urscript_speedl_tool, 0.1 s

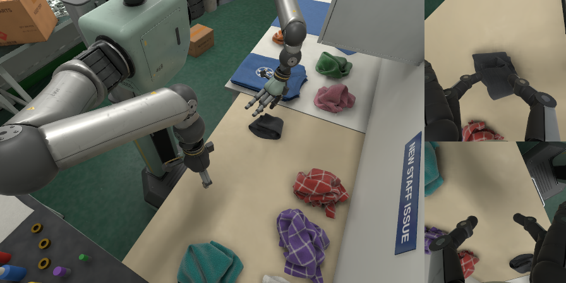R -69 647 338, 2 100 -2, -51 2 86, 59, tips 0 -39 145, 23 100 132, 0 38 147, -23 103 129. L 206 719 695, -23 97 -12, 83 26 50, 41, tips 0 31 145, 23 -100 131, 0 -28 147, -23 -95 135. Base. Camera 1592, -4 81 59, 100 4 0

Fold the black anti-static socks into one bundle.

speedl(in_tool([0.000, 0.000, 0.000, 0.00, 0.00, 0.00]), a=5) # right
rq_move(134) # right
set_thumb([0.000, 0.000, 0.000]) # right
set_index([0.000, 0.000, 0.000]) # right
set_middle([0.000, 0.000, 0.000]) # right
set_ring([0.000, 0.000, 0.000]) # right
speedl(in_tool([-0.022, 0.023, 0.017, 0.07, -0.17, -0.54]), a=5) # left
rq_move(170) # left
set_thumb([0.000, 0.000, 0.000]) # left
set_index([0.000, 0.000, 0.000]) # left
set_middle([0.000, 0.000, 0.000]) # left
set_ring([0.000, 0.000, 0.000]) # left
set_base([0.000, 0.000, 0.00])
